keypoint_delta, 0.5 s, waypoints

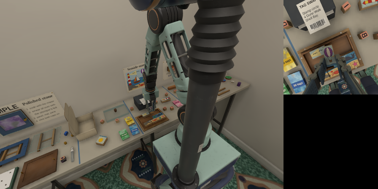R 1 626 696, -3 99 10, 96 0 28, 27. Base. Camera 1519, -6 58 81, 99 11 0

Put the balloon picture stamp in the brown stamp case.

R506512508504500494488500503 B500500500
